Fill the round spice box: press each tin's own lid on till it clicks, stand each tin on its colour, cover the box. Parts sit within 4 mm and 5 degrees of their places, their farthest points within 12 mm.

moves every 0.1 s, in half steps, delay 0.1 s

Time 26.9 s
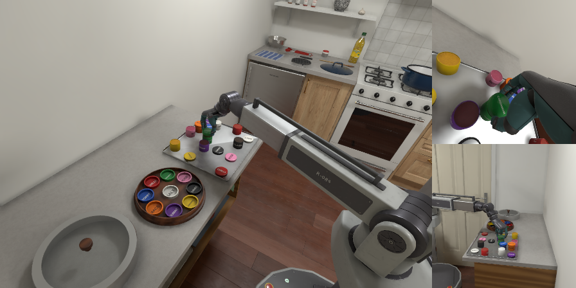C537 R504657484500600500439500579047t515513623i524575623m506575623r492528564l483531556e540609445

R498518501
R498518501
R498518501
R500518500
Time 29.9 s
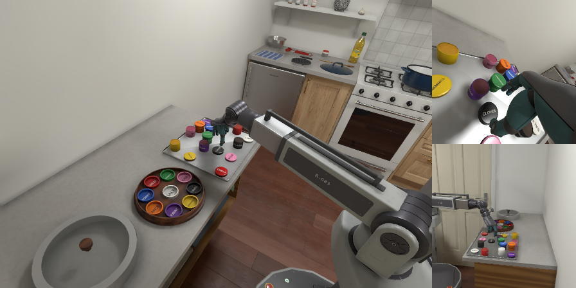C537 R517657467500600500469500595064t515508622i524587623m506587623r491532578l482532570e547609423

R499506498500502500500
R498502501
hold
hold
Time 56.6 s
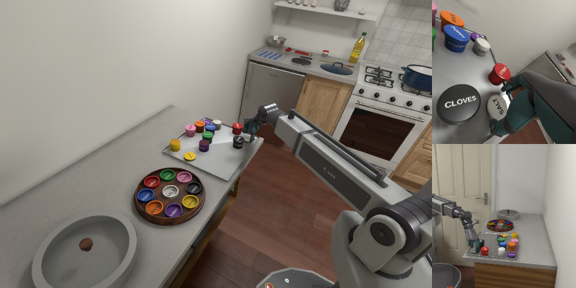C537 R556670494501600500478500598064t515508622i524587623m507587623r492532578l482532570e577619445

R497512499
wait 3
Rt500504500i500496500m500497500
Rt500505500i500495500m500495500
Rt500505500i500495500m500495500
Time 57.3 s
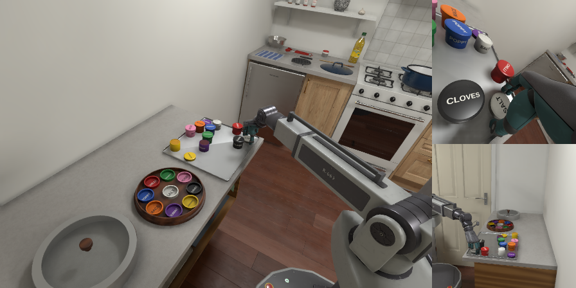C537 R556671494501600500478500598062t515509622i524585623m507586623r492532578l482532570e577621445

Ri500495500m500495500
Rt500502500i500495500m500495500
Rt500502500i500495500m500495500
Rt500503500i500495500m500495500
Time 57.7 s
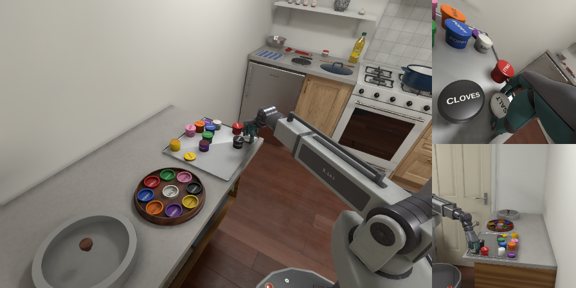C537 R556671494501600500478500598052t515512622i524579623m507580623r492532578l482532570e577621445

Rt500499500i500501500m500494500
Rt500506499i500498500m500497499
Rt501516497i499493499m500494498r500499496l501499497
Rt501526494i499488499m499490497l502499496
Rt501525494i499487498m499488496r500499496
R498488501t501525494i499486498m499486496r500499496l502500496
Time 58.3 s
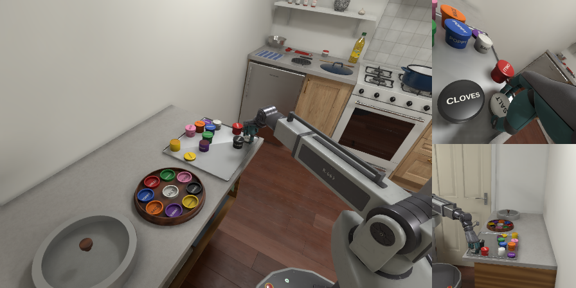C537 R556671494501600500478500598047t515515622i524578623m506577623r492531575l482532567e577621445

R498468501i499485498r500499496l502500496
R496446500t502525494r500499496
R490426502r500499496l501499496
R473430513500498500500
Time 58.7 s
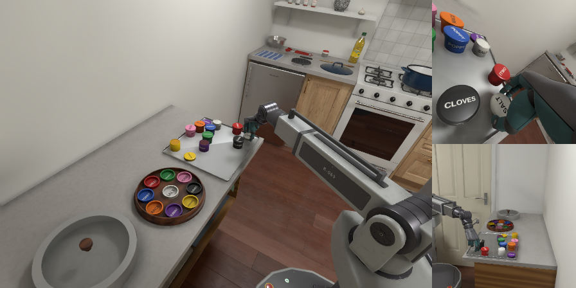C537 R556663494501600500478500598047t515515622i525577623m506577623r492530571l484531563e576612445

R447448529500494500500r500499496l500499496
R420474542500490500500r500499496l500500497
R405490552500488500500
R398498555500488500500r500500496l500501498
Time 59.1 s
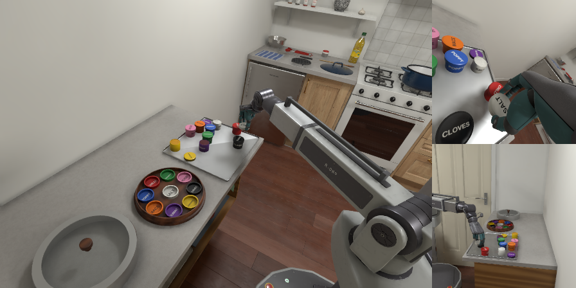C537 R544654501501600500473500596047t515515622i525577623m506577623r492529567l483530558e565606455

R396500556501488502500
R399502554501488502500
R409506550503488501500
R429510538503490501500
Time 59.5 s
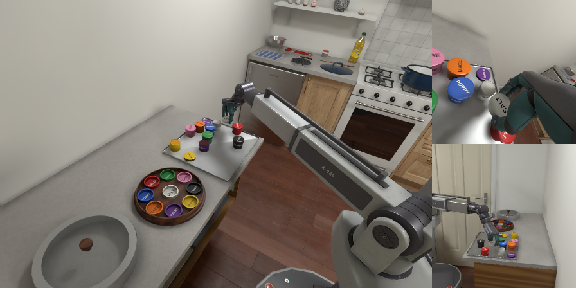C537 R523654512501600500465501594047t515515622i525577623m506577623r492529565l483531556e548606468

R457514522
R479512508
R494508501500500500500
R497504499
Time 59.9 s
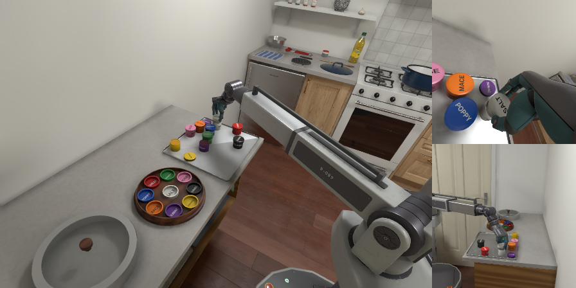C537 R515657516501600500462500592047t515515622i525577623m506577623r492529565l483531556e543608471

hold
hold
hold
R499506498
R499514498
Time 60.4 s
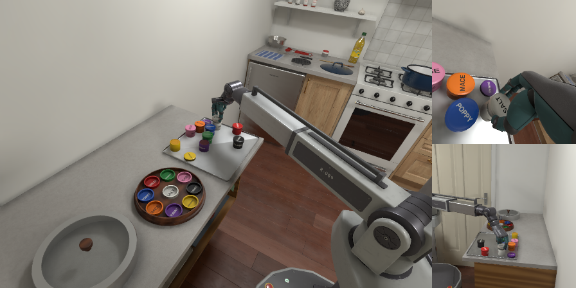C537 R515657517501600500462500592047t515515622i525577623m506577623r492529565l483531556e543609471

R499520498
R497520499
R497518499
R497516499
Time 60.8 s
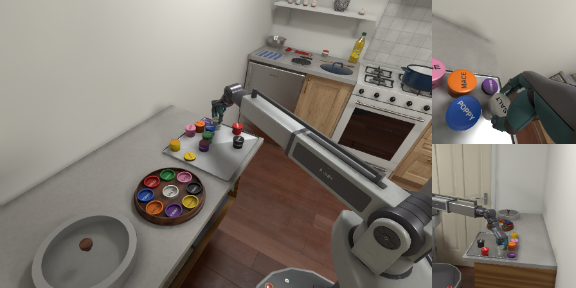C537 R515661516501600500462500592047t515515622i525577623m506577623r492529565l483531556e543612471

R499510498
hold
Rt503525494i497486498m501487497r500500498
hold
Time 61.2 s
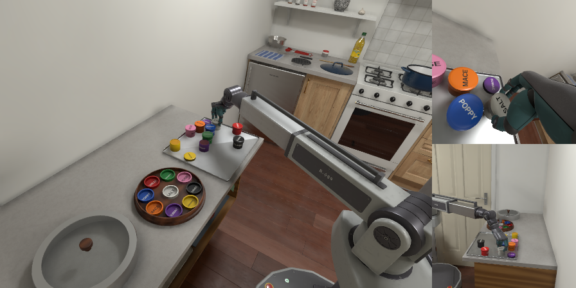C537 R515662516501600500462500592047t515515622i524577623m506577623r492529564l483531556e543613471

Rt502519496i498489499m501490498
R497502499t500507499i500496500m499497499r499500500
Rt499500500i501500500m499500500r500500501
Rt500499500i501500500m499500500
Rt500499500i501500500m500501500
Rt500499500i500501500
Rt500497500i500503500m500503500
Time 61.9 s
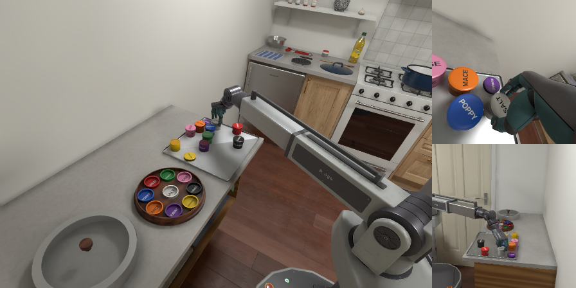C537 R515663516501600500462500592051t515512622i525579623m506579623r492529565l483531556e543613471

Rt500495500i500507500m500506500r500500503l500499504
Ri499506500r499501506l499500505
Rt500499500l499500509
R497496499i499501500l500500505
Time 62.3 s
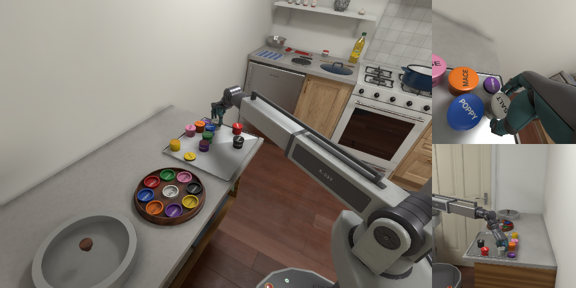C537 R515663516501600500462500592062t515508622i524585623m506585623r492529570l482531561e543613471

R496482502t500502500r500501503l501500506
R491468504500502500500r500501503l501501505
R475466516500510500500r500501503
R456474529500516500500r500501503
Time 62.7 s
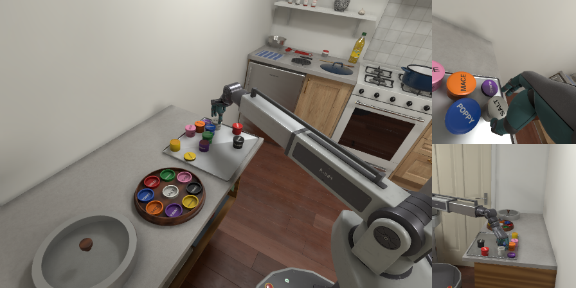C537 R513658518501600500464500593060t515510622i524585623m506585623r492531575l483531567e541609472

R445488539500520500500r500501503l500501502
R445500539500520500500l500501502
R460510528502514499500l500501502
R480514514502508499500l500501502
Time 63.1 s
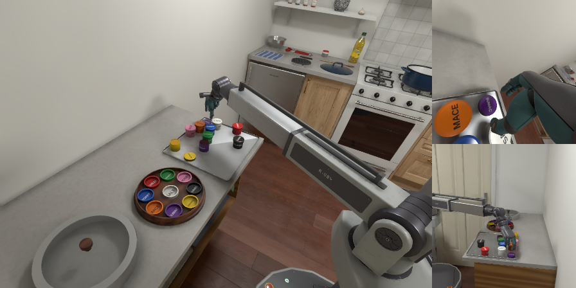C537 R503657525501600500477500597060t515510622i524585623m506585623r492532578l482532569e528608479

R493512503
Rl500500501
hold
hold
